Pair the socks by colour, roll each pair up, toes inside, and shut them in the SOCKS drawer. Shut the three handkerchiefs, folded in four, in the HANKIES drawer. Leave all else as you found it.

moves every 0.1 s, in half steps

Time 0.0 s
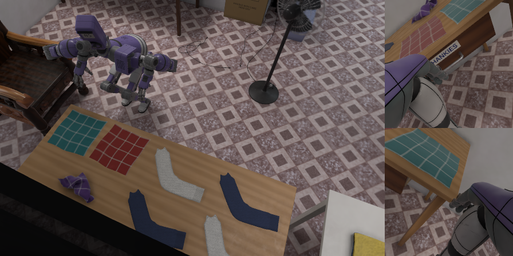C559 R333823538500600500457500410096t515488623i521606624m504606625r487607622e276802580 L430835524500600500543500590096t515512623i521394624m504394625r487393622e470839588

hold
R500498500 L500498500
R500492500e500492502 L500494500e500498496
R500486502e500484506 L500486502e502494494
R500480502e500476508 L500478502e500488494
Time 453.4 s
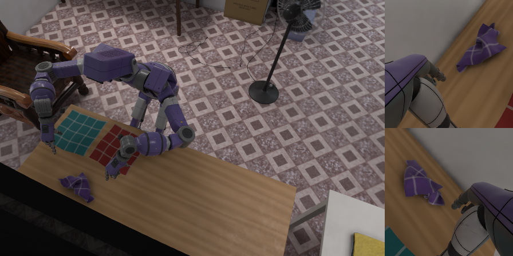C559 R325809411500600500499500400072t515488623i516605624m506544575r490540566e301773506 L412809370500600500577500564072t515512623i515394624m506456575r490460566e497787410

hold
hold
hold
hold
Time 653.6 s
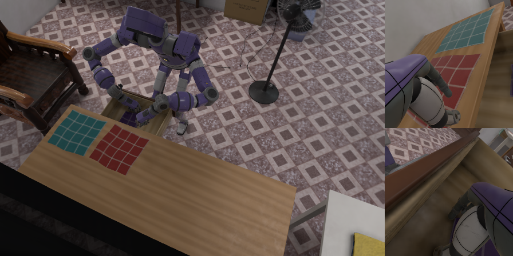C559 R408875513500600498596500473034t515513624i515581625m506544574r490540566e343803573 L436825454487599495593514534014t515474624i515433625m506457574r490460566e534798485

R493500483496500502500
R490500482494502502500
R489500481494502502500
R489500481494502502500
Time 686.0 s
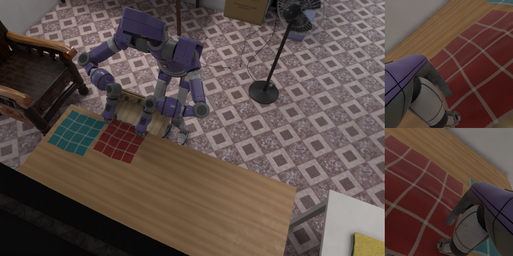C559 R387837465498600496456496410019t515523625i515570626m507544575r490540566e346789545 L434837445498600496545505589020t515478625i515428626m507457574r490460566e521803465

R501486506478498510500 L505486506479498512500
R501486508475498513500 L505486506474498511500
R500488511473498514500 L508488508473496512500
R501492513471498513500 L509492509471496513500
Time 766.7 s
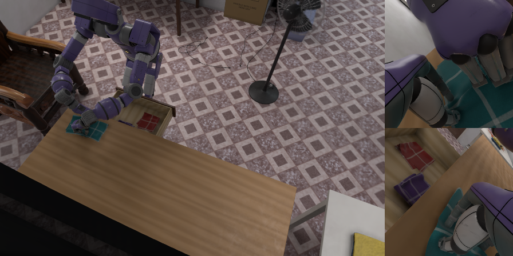C559 R348841470498599486596498473009t514529625i515562626m506543574r490540566e303800549 L342841448494599487596502472009t515473625i516442626m506457574r490460566e422797493

Rt501507499i500495500 Lt501494500i501507499
Rt501506500i501494500 Lt500494500i501508499
R497506499i501494500 Lt500493499i501507498
Rt500505500i501493500 Lt500493499i500506498
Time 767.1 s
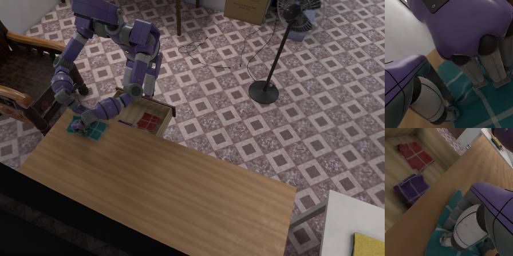C559 R349841470498599486596498473001t515535625i516558626m506543574r490540566e303800549 L342841448494599487596502472000t515468625i517449625m506457574r490460566e422797493

R498506501t500506500i501492499 Lt500493500i500504499
Rt500507499i501491498 Lt501495499i501504499
Rt501507500i501492498 Lt501489497i501509497m500500498r500500499
R500504500t501507499i500497499 Lt502485495i503515494m500500497r500500497
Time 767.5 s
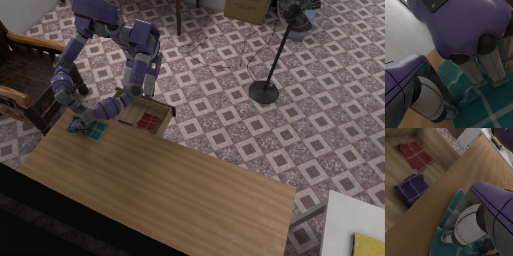C559 R348841470498599486596498473000t514538625i516553626m506543574r490540566e303800549 L342841448494599487596502472000t514467625i517451625m506456574r490460566e422797493

Rt502509497i501492497 Lt502484495m500500497
R499506498t502514495i502487495m500500497r500500497 Li503515494m500500497r500500497
Rt503516494i503483494 Lm500500497r500500497
Rm500500497r500500497 L502506499m500500497
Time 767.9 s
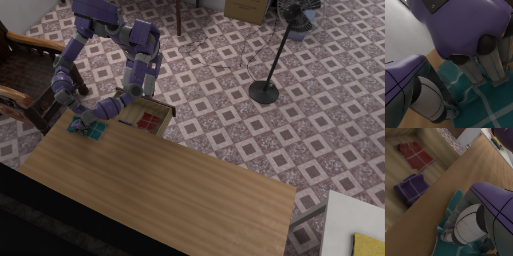C559 R348841470498599486596498473000t514539625i516552626m506543572r490540563e303800549 L342841448494599487596502472000t515467625i517452625m506456569r490460562e422797493

Rm500500497r500500497 Lm500500497r500500497
Rm500500497 Lm500500497
Rm500500497r500500497 L500506500m500500497r500499497
Rt502517494m500500497r500501497 Lm500500497
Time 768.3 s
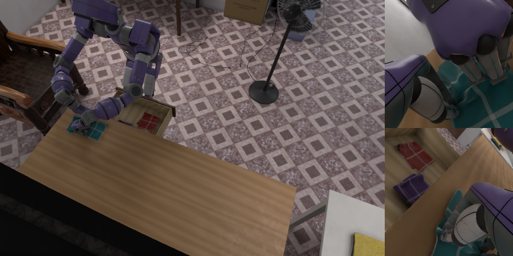C559 R349841470498599486596498473000t514539625i517551625m506543568r490540560e303800549 L342841448494599487596502472000t515467625i517452625m506456566r490460558e422797493

Rm500500497 Lm500499498r500499498
Rm500500497r500501498 Lm500499498r500499499
Rr500501498 Lm500499499r500499499
Rm500501498 Lr500498499
Rr500501499
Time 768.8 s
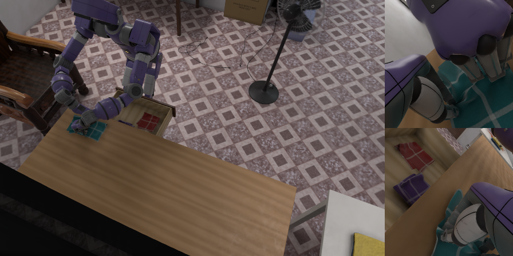C559 R349841470498599486596498473000t514539625i517551625m506544564r490542556e303800549 L342841448494599487596502472000t515467625i517452625m506455563r490457556e422797493

Rm500501499r500501499
Rm500501499
hold
hold
hold
L500508500
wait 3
R498498501 L502498499
R498488501 L502490499
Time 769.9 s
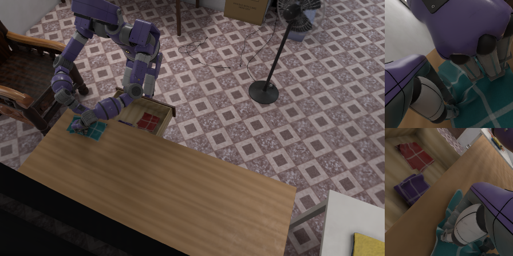C559 R348841470498599486596498473000t514539625i517551626m506545563r490543555e303800549 L342841448494599487596502472000t515467625i517452625m506455563r490457556e422797493

R500474500 L500476500
R500466500 L500464500
R500462500 L500462500
R500462500 L500464500
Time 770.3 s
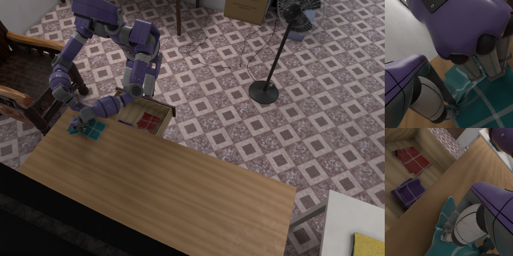C559 R348833470498599486596498473000t514539625i517551626m506545563r490543555e302797548 L342833448494599487596502472000t515467625i517452625m506455563r490457556e423795492

R500470500 L500470500
R500482500 L500480500
R500490500 L500490500
R500496500
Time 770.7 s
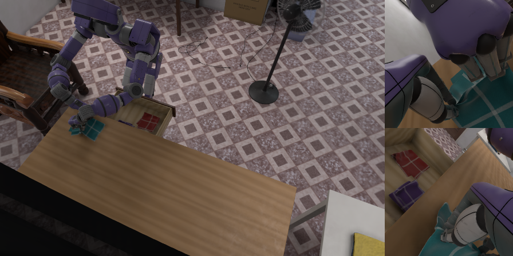C559 R349829470498599486596498473000t514539625i517551626m506545563r490543555e301795547 L342829448494599487596502472000t515467625i517452625m506455563r490457556e423793491

L500500500
hold
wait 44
R500492500 L500492500
R503482501500502500500 L501482502
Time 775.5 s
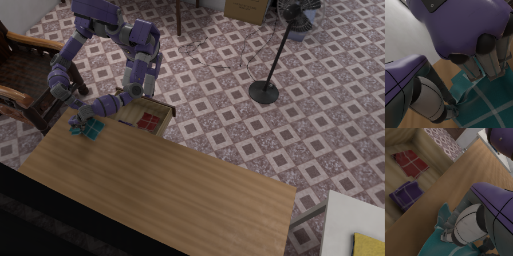C559 R348829470498599486596498473000t514539625i517551626m506545563r490543555e301795547 L342829448494599487596502472000t515467625i517452625m506455563r490457556e423793491

R503472503 L503470501500502500500
R503466503500502500500 L503464503
R503458503500504500500 L502456504500504500500
R506454504 L502454504
